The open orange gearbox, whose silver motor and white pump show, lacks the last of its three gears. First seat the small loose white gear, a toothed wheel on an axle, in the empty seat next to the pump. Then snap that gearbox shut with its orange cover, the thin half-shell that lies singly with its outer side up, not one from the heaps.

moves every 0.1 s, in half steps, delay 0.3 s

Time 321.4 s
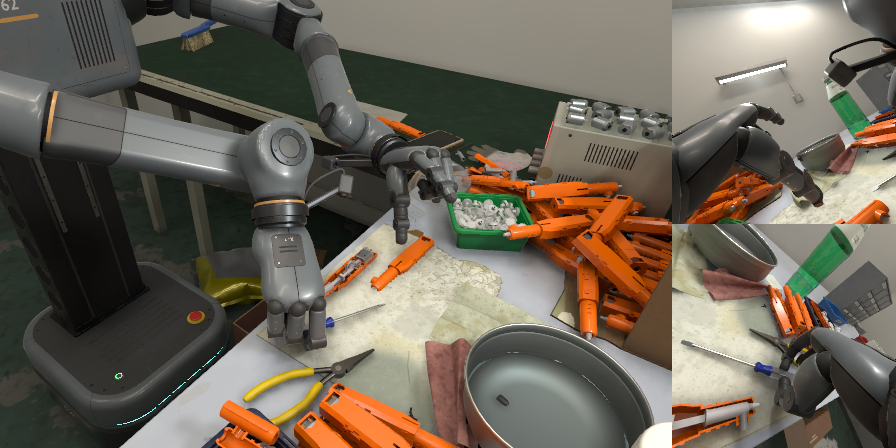C535 R490608344491599492525494403000t517534607i525556609m506545564r486543556e400536360 L532584376527553420468584545073t533514621i530390621m506460565r487462559e480550504

hold
R502500501
R503500499
R503500499
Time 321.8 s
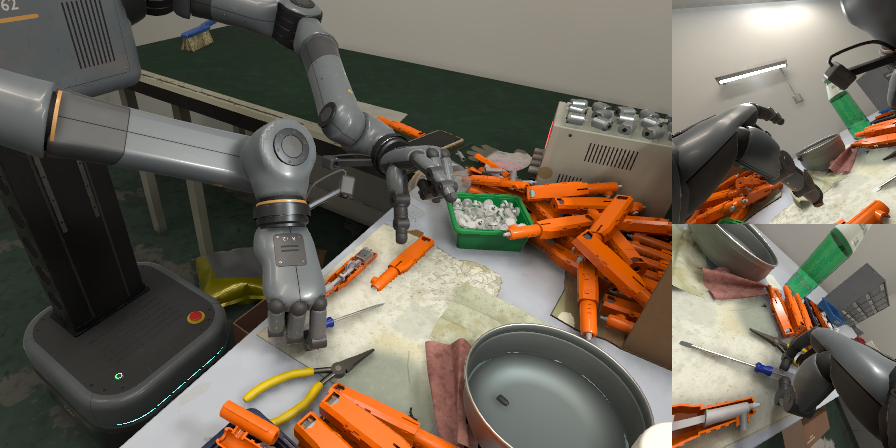C535 R490608344491599492525494403000t517534607i525556609m506545564r486543556e400536360 L532584376527553420468584545073t533514621i530390621m506460565r487462559e480549504

R503498499
R503498497
R503500497
hold
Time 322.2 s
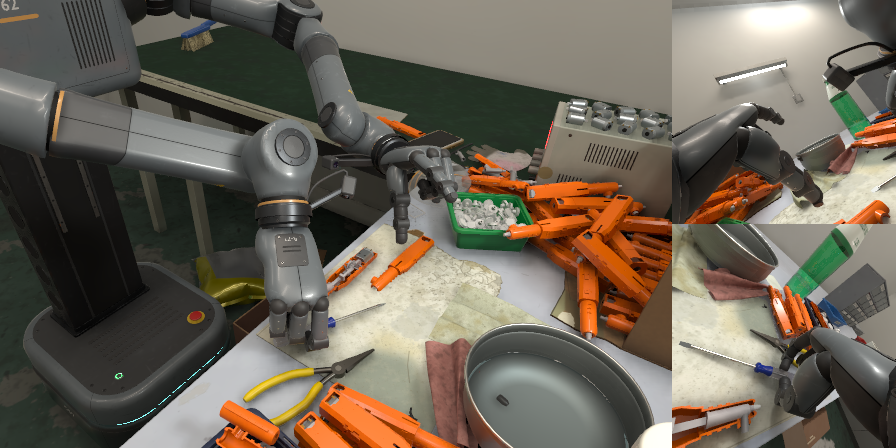C535 R490607343491599492525494403000t517534607i525556609m506545564r486543556e401536360 L532584376527553420468584545073t533514621i530390621m506460565r487462559e480549504

hold
hold
R497500501
R497500503
R497500503
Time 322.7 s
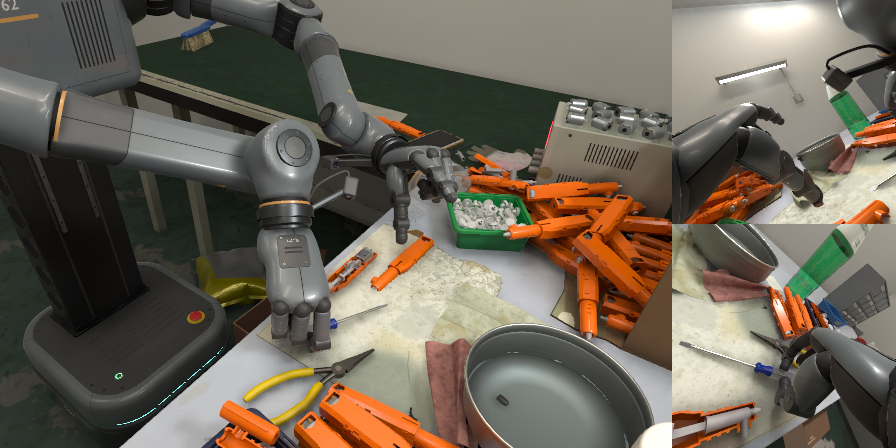C535 R491608343491599492525494403000t517534607i525556609m506545564r486543556e401536361 L532584376527553420468584545073t533514621i530390621m506460565r487462559e480549504

R495498503
R495498503
R495500503
hold
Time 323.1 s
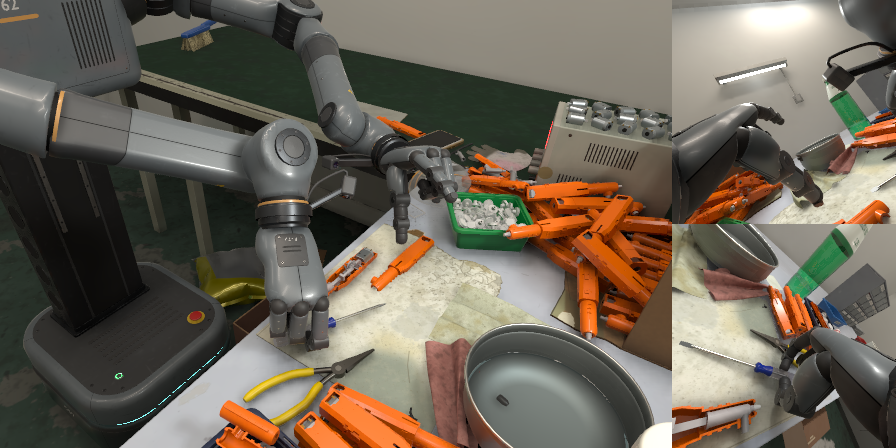C535 R490607344491599492525494403000t517534607i525556609m506545564r486543556e400536360 L532584376527553420468584545073t533514621i530390621m506460565r487462559e480549504

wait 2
R500498500
R500494500
R500494500
R500494500
